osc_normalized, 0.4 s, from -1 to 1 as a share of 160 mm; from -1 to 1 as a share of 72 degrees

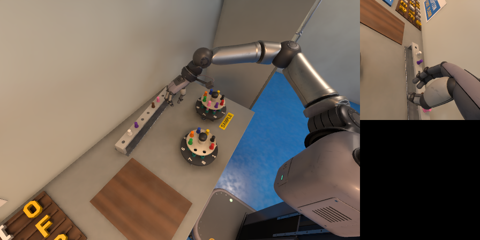R 554 -72 146, -1 1 -100, 55 84 0, 17, tips 13 24 104, 20 54 105, 5 54 105, -8 34 55. Base. Camera 304 323 630, 30 -54 -79, -82 -57 8

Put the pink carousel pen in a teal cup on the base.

[0.491, -0.127, -0.134, -0.003, 0.001, -0.150, 0.56, 0.000, 0.000, 0.000, 0.000, 0.000, 0.000, 0.000, 0.000, 0.000, 0.000, 0.000, 0.000, 0.000, 0.000, 0.000]
